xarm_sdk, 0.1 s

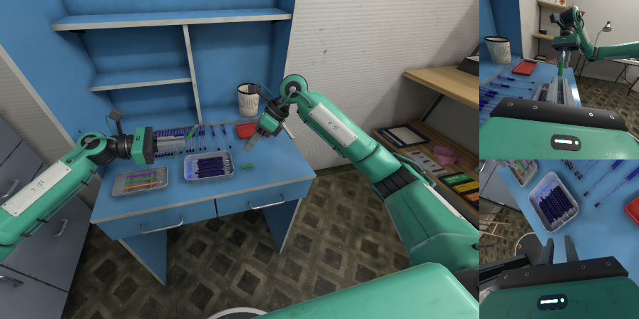R 587 -162 96, -1 57 -82, 85 -42 -30, 22. L 602 38 138, 2 -100 -9, -100 -2 0, 8. Base. Camera 135 -20 498, 69 -17 -70, -24 -97 0
right.set_servo_cartesian([587.3, -162.2, 95.7, -159.7, -28.9, 53.6])
right.set_gripper_position(172)
left.set_servo_cartesian([602.3, 37.7, 138.2, 178.4, -84.7, -87.1])
left.set_gripper_position(59)
base.move(0.0, 0.0, 0.0)

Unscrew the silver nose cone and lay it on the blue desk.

right.set_servo_cartesian([590.6, -140.4, 125.3, -148.7, -18.8, 28.6])
left.set_servo_cartesian([602.3, 37.9, 138.3, 178.4, -84.7, -87.2])
left.set_gripper_position(2)
base.move(-0.1, 0.0, 0.0)
